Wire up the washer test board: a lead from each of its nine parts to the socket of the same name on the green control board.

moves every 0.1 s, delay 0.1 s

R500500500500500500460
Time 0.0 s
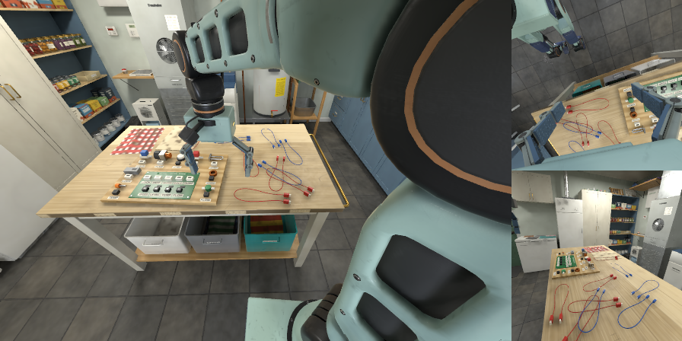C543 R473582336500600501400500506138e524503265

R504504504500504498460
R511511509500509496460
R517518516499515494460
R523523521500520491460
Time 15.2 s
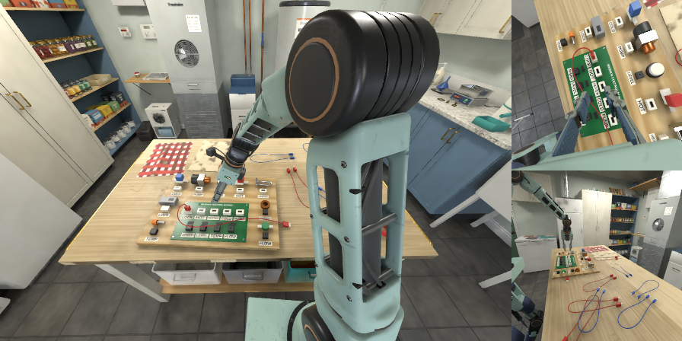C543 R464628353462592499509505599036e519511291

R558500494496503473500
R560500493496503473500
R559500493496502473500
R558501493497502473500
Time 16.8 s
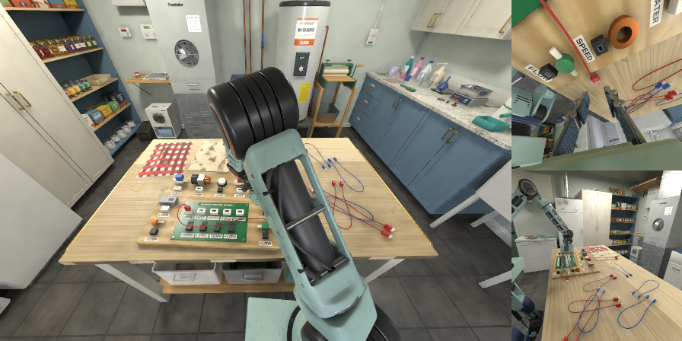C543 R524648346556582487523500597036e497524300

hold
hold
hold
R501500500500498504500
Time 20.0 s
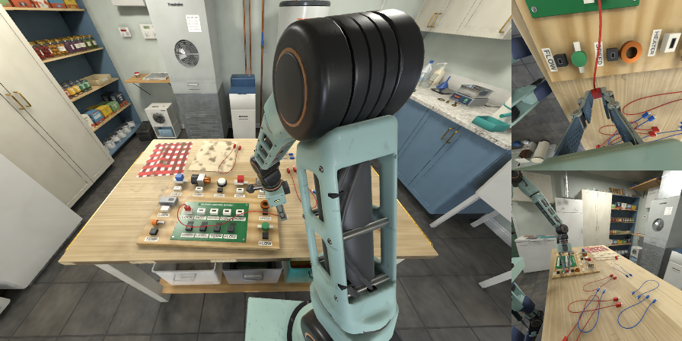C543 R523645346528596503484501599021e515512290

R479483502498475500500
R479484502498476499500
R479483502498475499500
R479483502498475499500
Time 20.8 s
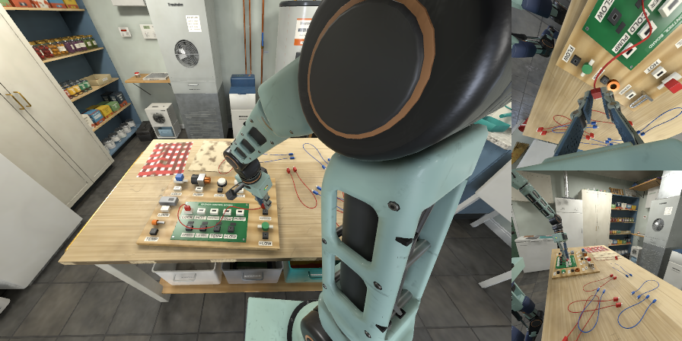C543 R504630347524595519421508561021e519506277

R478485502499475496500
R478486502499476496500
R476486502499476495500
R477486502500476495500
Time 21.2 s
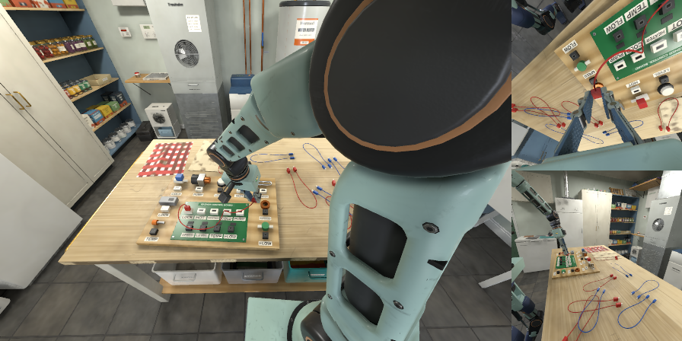C543 R494623348522594526405514528021e520505273

R476487502500476494500
R476487501500476494500
R475488502500476493500
R476489502500476493500
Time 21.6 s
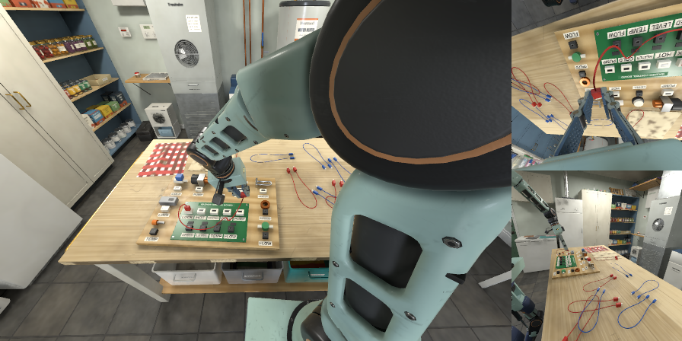C543 R484617348520592534403524492021e519505271

R475489503500476493500
R475490502500477492500
R476492502501478492500
R477495502501479492500
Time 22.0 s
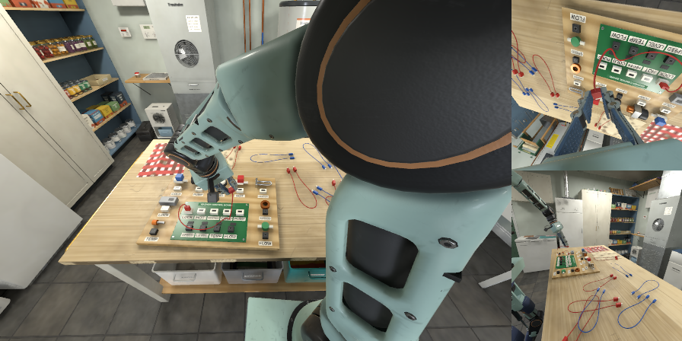C543 R473613349518590540415535459021e517505271

R481496502501482493500
R485497501501486495500
R491499500501492497500
hold
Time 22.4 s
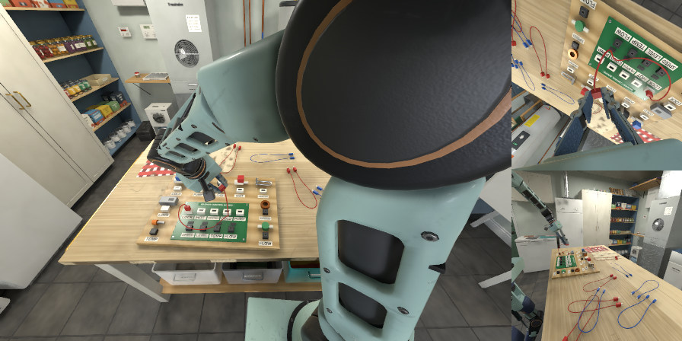C543 R465611350516588546431543441021e515506273

hold
hold
hold
R494499501500494497500
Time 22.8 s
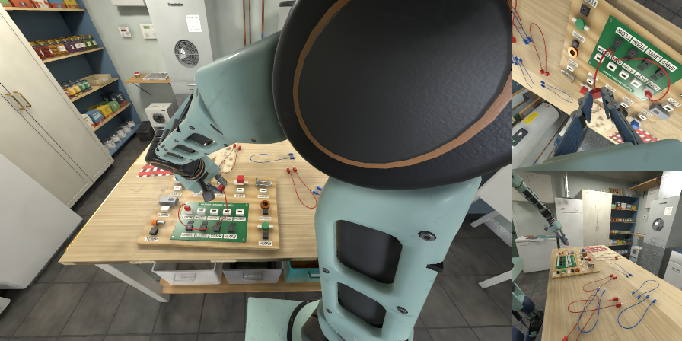C543 R465611350516587546432544441021e514506273

R487499502500488494500
R480500502501483492500
R476502502501479490500
R474503502502477488500
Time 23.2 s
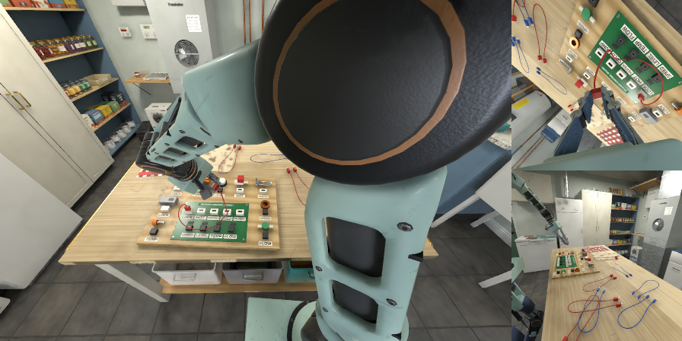C543 R459611351515585550450550429021e512507274

R473504502502477488500
R473506502502478488500
R473508502502478487500
R473510503502477486500
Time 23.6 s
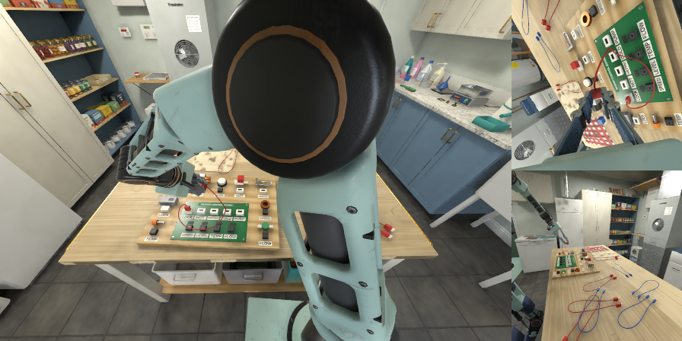C543 R447613352513581557487558420021e506510278

R473510502502478486500
R473510502503478486500
R473511502503479486500
R473511503503479485500
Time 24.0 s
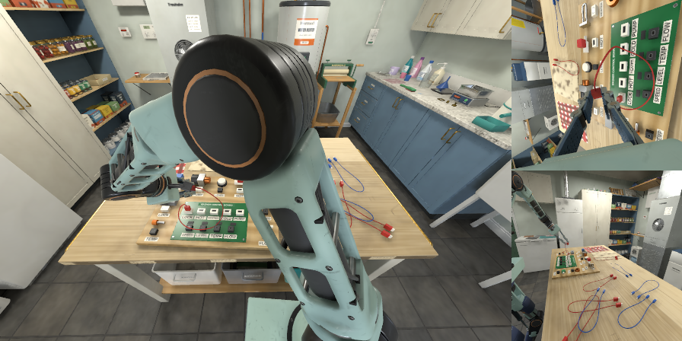C543 R435618353510577563527559424021e497515283

R474511503503479485500
R473511502503479484500
R473510502503481484500
R473510502504481483500
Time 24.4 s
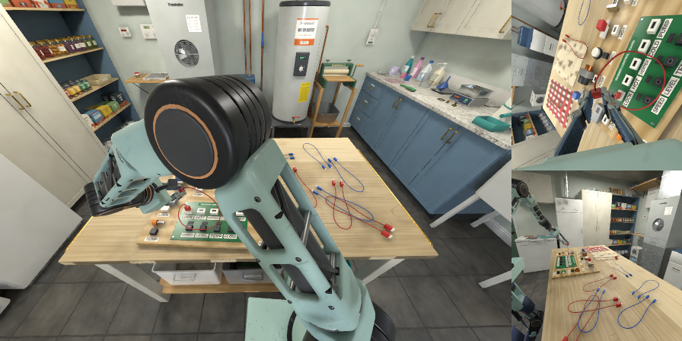C543 R423622354508572569562551440021e488521286

R473511502504481483500
R474511503504481483500
R473511503504481483500
R473511503504481482500
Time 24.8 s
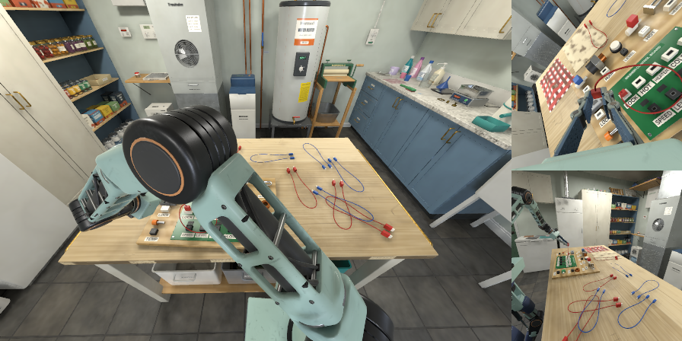C543 R412627355506566575587534464021e478529288

R473511502504482481500
R474511502504483481500
R476513502504485483500
R484522502503490489500
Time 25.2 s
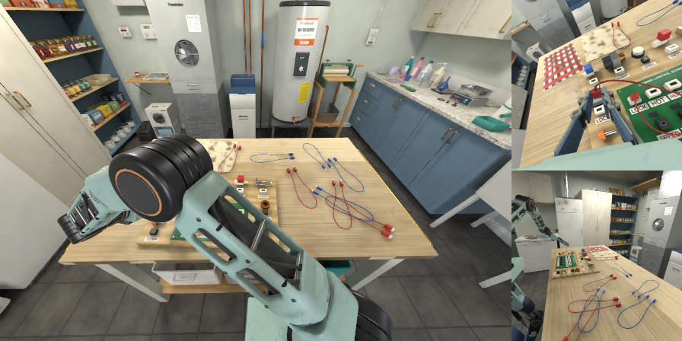C543 R400632356504560580599507489021e469539289

R494529501502495495500
R499524500
R500513499
R500506500
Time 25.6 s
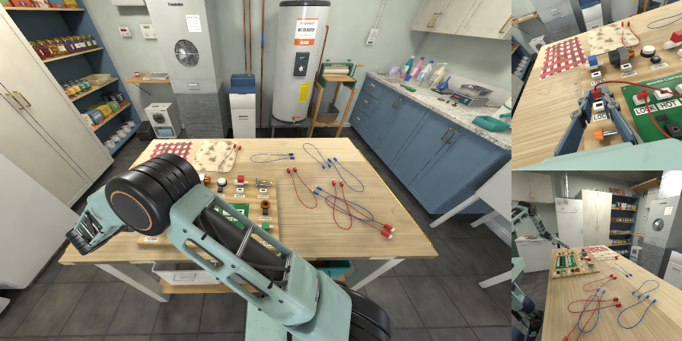C543 R397642356503557582600500496021e463548289

hold
hold
hold
R499503499
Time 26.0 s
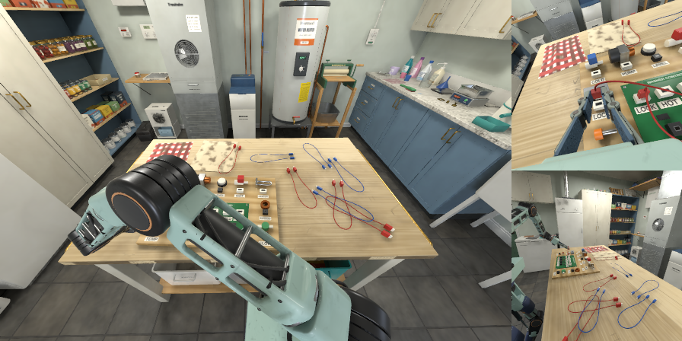C543 R397643356503557582600500496021e462549289

R497507499500499499500
R497509500
R497509500
R498508500501500500500
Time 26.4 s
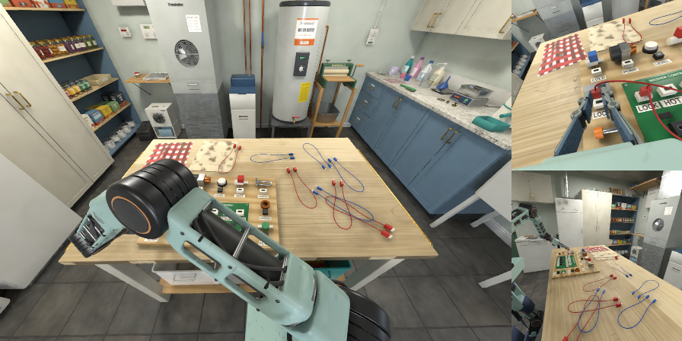C543 R396646356503557582600499497021e461550289

R499508499
R500507499
R500505500
R500505500
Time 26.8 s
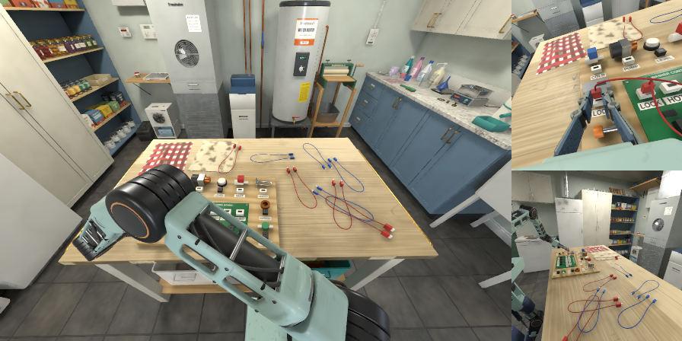C543 R395649356503557582600499497021e460553289

R500505500
R500505500
R500507500
R500510500
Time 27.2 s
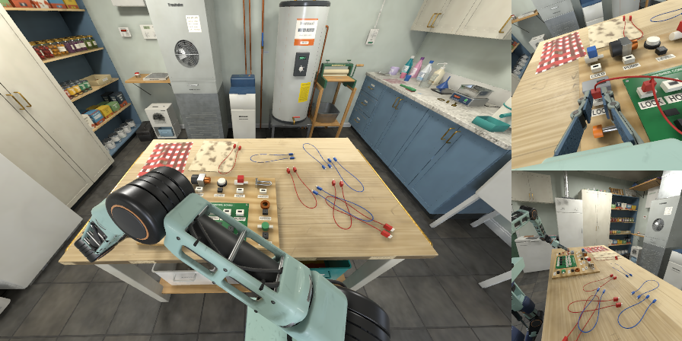C543 R395650356503556583600499497021e459554289

R500512500
R500515500
R500517501
hold
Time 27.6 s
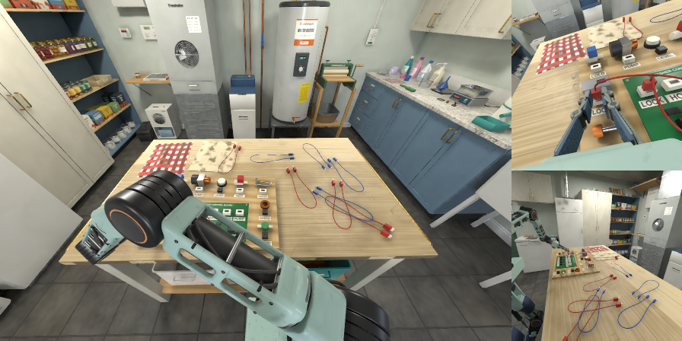C543 R394651357503555584600500496021e457556289

R500515501
R500507501e503500506
R500502501e504498507
R500501501
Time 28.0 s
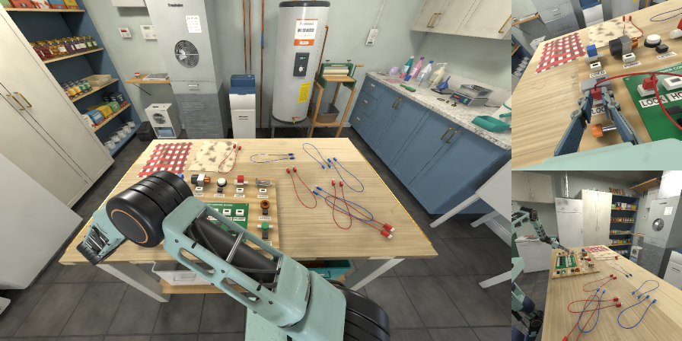C543 R395652356503555583600500497021e458557289

hold
R500502500499500499500
hold
R500502500499500499512
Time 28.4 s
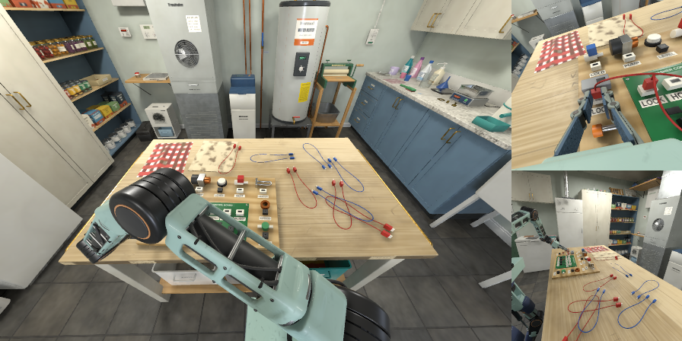C543 R395652356503556583600500497021e459556290

hold
hold
hold
R500498498
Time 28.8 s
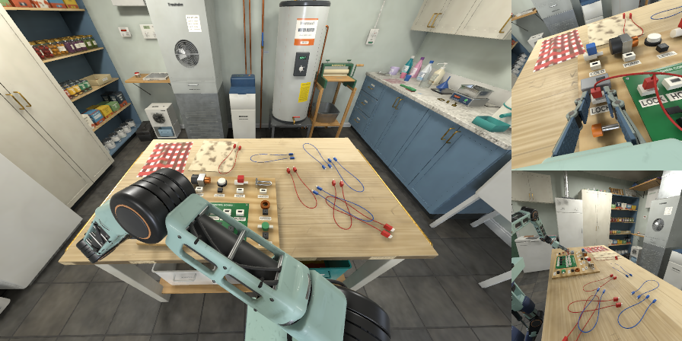C543 R395653356503557582600499497033e459556290

R500490489
R499479480
R499465479
R499457483
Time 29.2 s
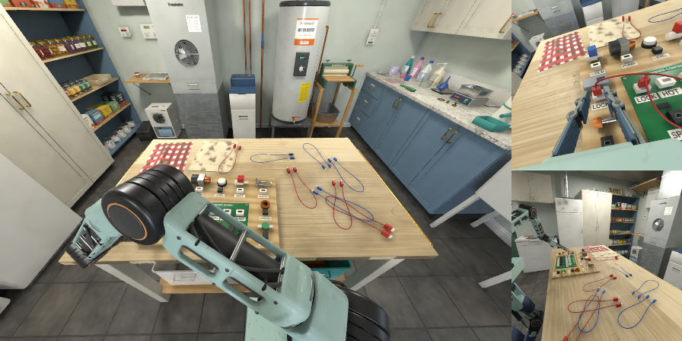C543 R395646350503557582600499497033e460552288

R499459490
R499467495
R500482499
hold
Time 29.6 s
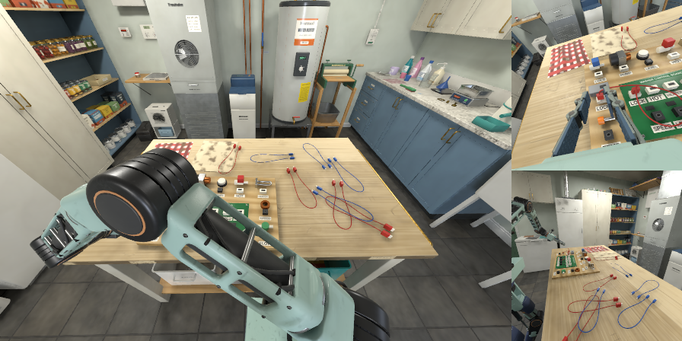C543 R395630346503557582600499497033e464542284

hold
hold
B500501500
B500504500
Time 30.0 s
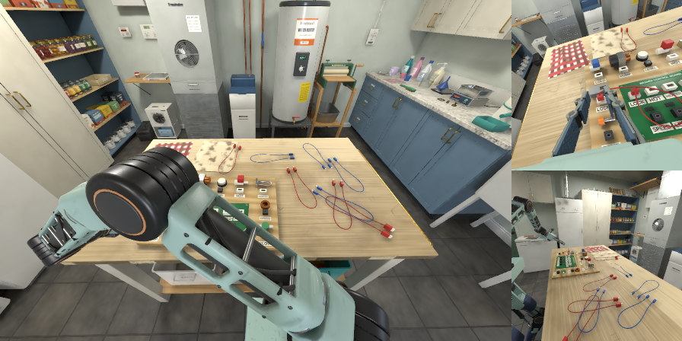C543 R395630346504557582600499497033e465541284

R499500500 B500509500
B499516500
B498522500
B498527500
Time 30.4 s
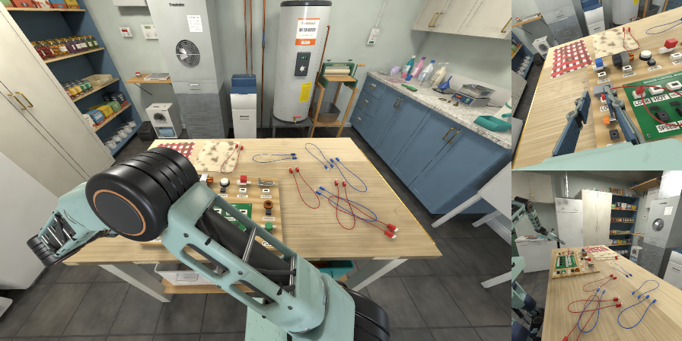C543 R394630346503557582600499497033e466541284

B498530500
B498534500
B498535500
B498534500
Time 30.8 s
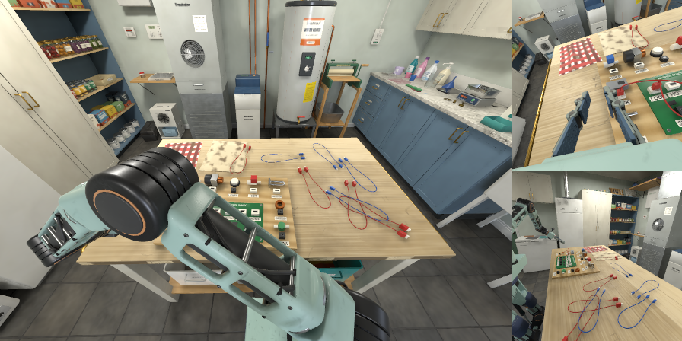C543 R395630346503557582600499497033e467541284

B497532500
B498529500
B498525500
B499521500
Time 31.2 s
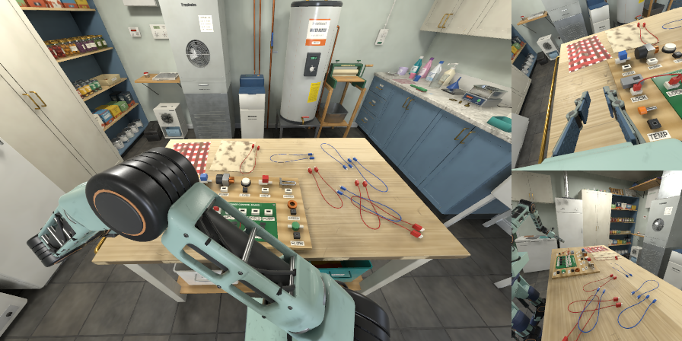C543 R395630346504557582600499497033e466541284

B499515500
B499508500
hold
hold
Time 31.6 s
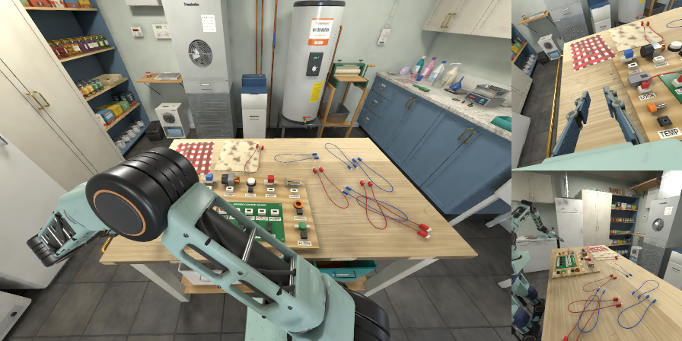C543 R395630346504557582600499496033e465542284

hold
hold
hold
R508500509500503505500
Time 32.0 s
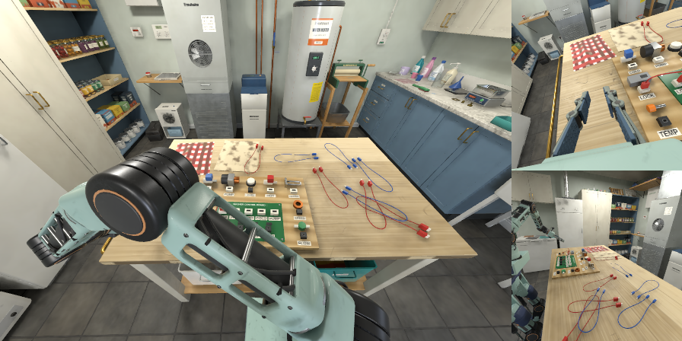C543 R395630346504557582600499497033e465542284

R517500519500507511500
R525499528501511515500
R528500532501513518500
R530500534500513520500
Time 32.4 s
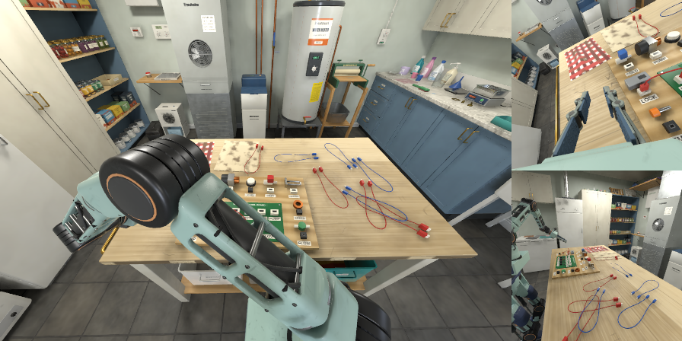C543 R402630355503557582597517485033e468538286

R532500536500513521500
R533500536501514521500
R533500537501515521500
R532500536500514520500
